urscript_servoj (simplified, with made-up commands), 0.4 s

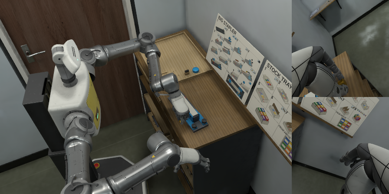R joints 50 104 -42 111 -91 58 -150, 532 -422 253, 0 0 -100, 100 -1 0, 104, tips 9 -10 133, 25 112 135, 7 113 135, -11 113 131. L joints 68 44 -77 121 57 -51 30, 546 -23 61, 0 1 -100, -39 92 1, 4, tips 16 -37 133, 17 -64 135, 7 -49 68, -11 -46 60. Torso joints 712. Base. Camera 442 -1109 1428, -3 69 -72, 99 -9 -13
right: servoj([0.8759, 1.8195, -0.7304, 1.9434, -1.5828, 1.0160, -2.6152])
right: rq_move(0)
right: set_thumb([0.009, -0.010, 0.133])
right: set_index([0.025, 0.112, 0.135])
right: set_middle([0.007, 0.113, 0.135])
right: set_ring([-0.011, 0.113, 0.131])
left: servoj([1.1916, 0.7744, -1.3475, 2.1122, 0.9897, -0.8988, 0.5190])
left: rq_move(246)
left: set_thumb([0.016, -0.037, 0.133])
left: set_index([0.017, -0.064, 0.135])
left: set_middle([0.007, -0.049, 0.068])
left: set_ring([-0.011, -0.046, 0.060])
set_torso([0.712])
set_base([0.000, 0.000, 0.0000])

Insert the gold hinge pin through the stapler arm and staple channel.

left: servoj([1.1885, 0.7767, -1.3433, 2.1025, 0.9816, -0.8969, 0.5228])
left: rq_move(255)
left: set_thumb([0.019, -0.062, 0.123])
left: set_index([0.022, -0.040, 0.124])
left: set_ring([-0.011, -0.045, 0.061])
set_base([0.000, 0.000, -0.0002])
